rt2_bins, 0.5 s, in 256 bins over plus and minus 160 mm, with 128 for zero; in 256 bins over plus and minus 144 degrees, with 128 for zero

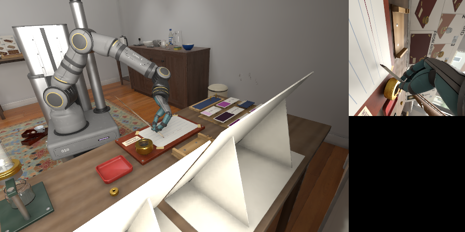R 429 266 810, 17 -71 -68, 97 23 0, 1, tips 12 33 104, 18 47 105, 4 48 105. Base. Camera 967 54 1144, -78 42 -45, 50 87 -5

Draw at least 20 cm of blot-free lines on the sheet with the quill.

0 132 112 143 128 128 128 255 128 128 128 128 128 128 128 128 128 128 128 128
